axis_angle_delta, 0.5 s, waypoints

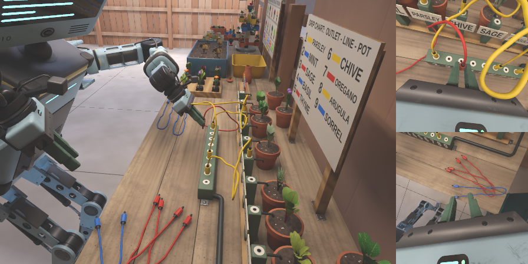R 403 -344 1066, 39 25 -89, 55 -83 1, 27. L 615 129 920, 67 0 -74, -1 -100 -1, 13. Base. Camera 691 -724 1370, -9 86 -50, 99 11 2

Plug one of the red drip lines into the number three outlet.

right position: 0.0 0.0 -0.1
left position: 3.3 -0.3 -2.7; rotation: -0.74 -0.67 0.06 0.5; gripper: 0.0
base: 0.0 0.0 0.0
